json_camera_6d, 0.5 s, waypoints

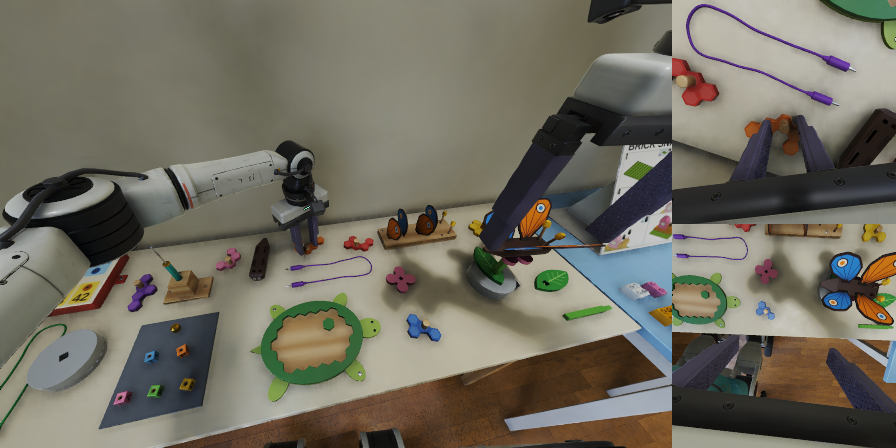R 249 10 261, 0 72 70, 100 -6 6, 128. L -80 59 619, 0 71 70, -75 46 -47, 36. Base. Camera 499, 0 -72 -70
{"right": {"position": [0.249, 0.010, 0.261], "rotation": [-0.085, -0.697, 0.713, 0.996, -0.059, 0.061], "gripper": 0.128}, "left": {"position": [-0.080, 0.059, 0.619], "rotation": [0.658, 0.527, -0.539, -0.753, 0.461, -0.469], "gripper": 0.036}, "base": [0.000, 0.000, 0.000]}

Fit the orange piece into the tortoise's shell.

{"right": {"position": [0.249, 0.010, 0.261], "rotation": [-0.085, -0.697, 0.713, 0.996, -0.059, 0.061], "gripper": 0.128}, "left": {"position": [-0.080, 0.060, 0.620], "rotation": [0.658, 0.527, -0.538, -0.753, 0.462, -0.468], "gripper": 0.000}, "base": [0.000, 0.000, 0.000]}
